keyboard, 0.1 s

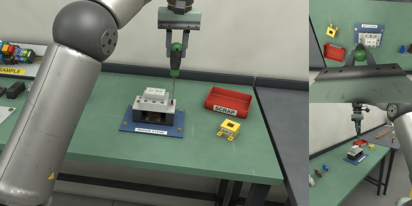R 72 294 731, 0 100 -1, -100 0 0, 31. Camera 535, 2 54 84, 100 -4 0

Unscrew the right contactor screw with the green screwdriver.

> d1 q13 x9
